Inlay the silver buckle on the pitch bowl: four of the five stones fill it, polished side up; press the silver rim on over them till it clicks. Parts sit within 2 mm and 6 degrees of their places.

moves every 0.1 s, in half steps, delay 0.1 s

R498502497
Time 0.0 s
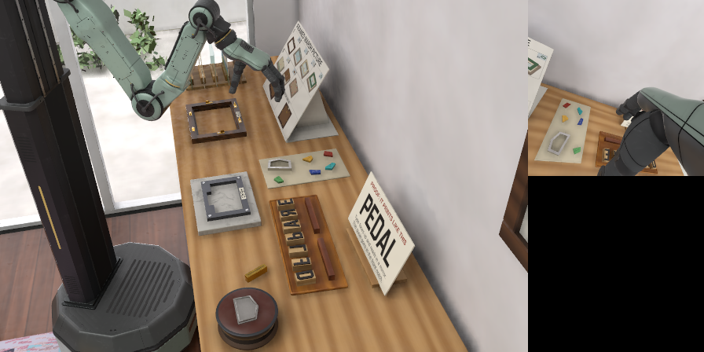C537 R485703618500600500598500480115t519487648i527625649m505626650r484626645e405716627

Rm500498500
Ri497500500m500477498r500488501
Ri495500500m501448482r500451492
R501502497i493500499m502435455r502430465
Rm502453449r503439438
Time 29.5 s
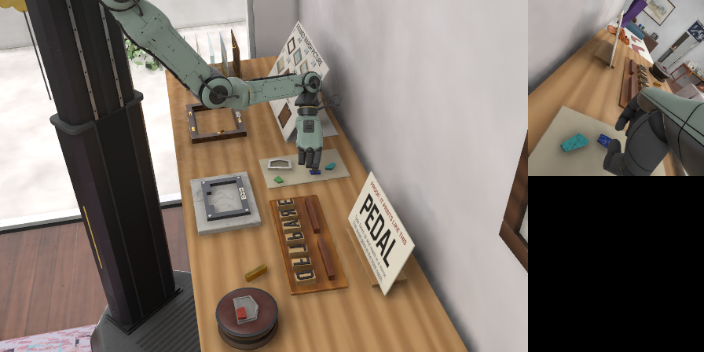C537 R528777624500600500495500400008t522537629i524576631m508552589r487549579e451697615

R497478488501494497500t500493501i499506500
R497470472500490493500t500490501i499509500
R495468456502484487500
R493468437500480484500t500496499
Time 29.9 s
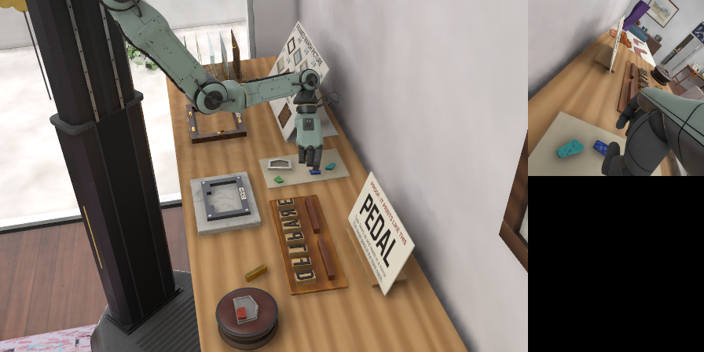C537 R528772621503600501500501400017t522531630i523582631m508552589r487549579e446700611

R494470422496476481500t500499499
R495472412492474479500
R494474404491472477500
R493478402488472479500
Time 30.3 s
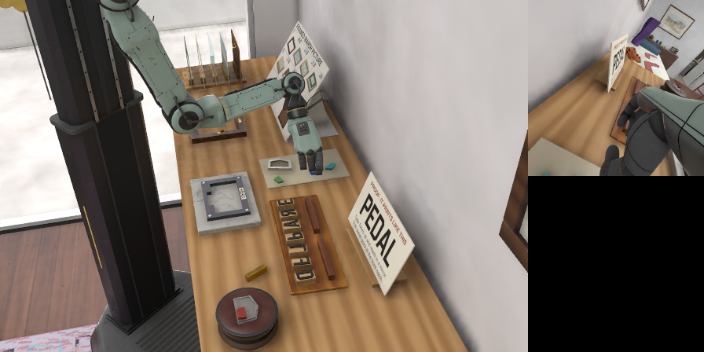C537 R528765605515599501517498402023t522527629i523585631m508552589r487549579e429709599

R493480397483472480500
R493482397479472480500
R490486397478470483500
R488490409478474487500
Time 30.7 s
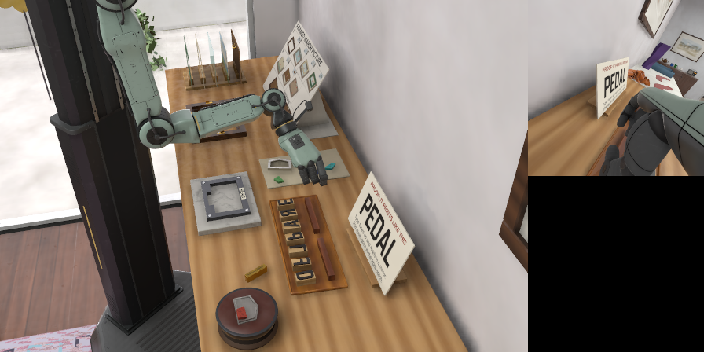C537 R527760582529596496537484408023t522527629i523585631m508552589r487549579e411712589

R490492432481480491500
R492494447484484493500
R491496450485486495500
R489498451485486495500
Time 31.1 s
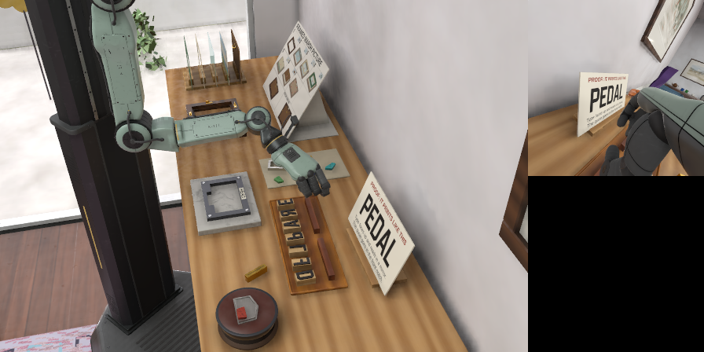C537 R526757564537592488552469420023t522527629i523585631m508552589r487549579e397712587

R489498451485486497500
R488498449486488499500
R487498450486488499500
R488498452486486499500
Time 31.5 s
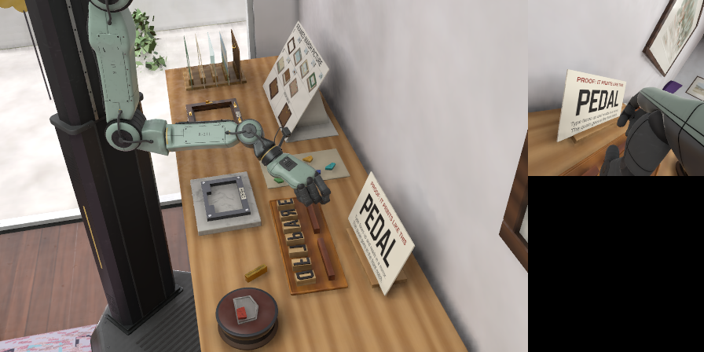C537 R524757552539591483560461430023t522527629i523585631m508552589r487549579e392712589

R486500453487486501500
R483500452486486504500
R483498452486486504500
R484500454488486503500
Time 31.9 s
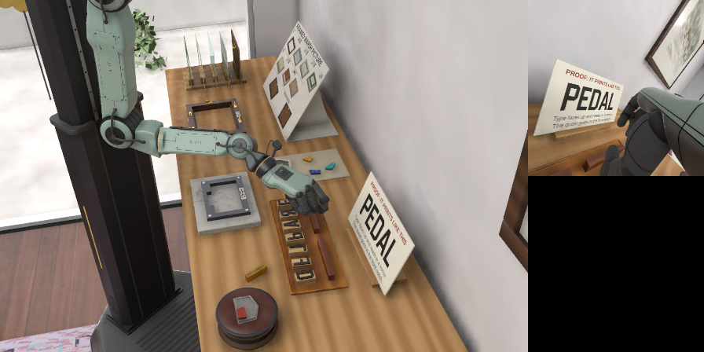C537 R522756542539590479567456440023t522527629i523585631m508552589r487549579e390711591

R481502456489488504500
R480500458490488506500
R481500460490488506500
R481500460490488506500
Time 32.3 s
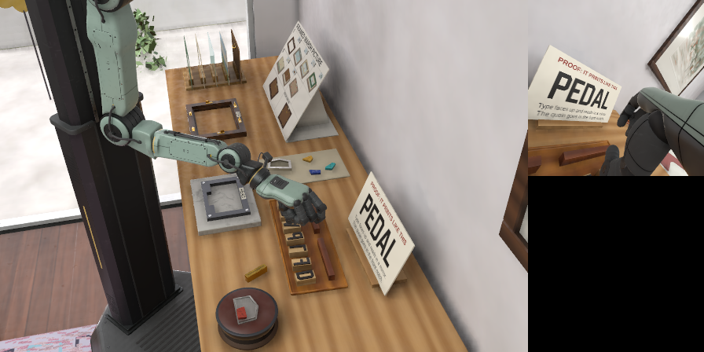C537 R518756532538589476574455451023t522527629i523585631m508552589r487549579e391711594

R481502460491486505500
R478502459492486507500
R478502459493488509500
R478500459493488509500
